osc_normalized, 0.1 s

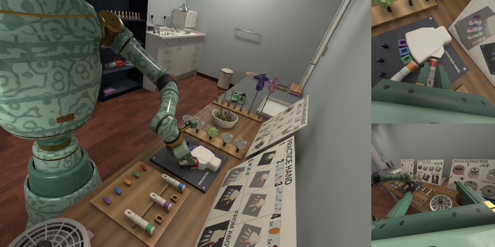R 370 -356 362, 69 70 -20, 72 -70 5, 110. L 546 262 57, 35 50 -79, 81 -58 0, 21. Base. Camera 802 -255 572, -44 73 -53, 78 60 18

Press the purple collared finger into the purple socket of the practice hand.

[0.000, 0.000, 0.000, 0.000, 0.000, 0.000, -1.00, 0.009, -0.040, 0.053, 0.000, -0.001, -0.035, 0.62, 0.000, 0.000, 0.000]
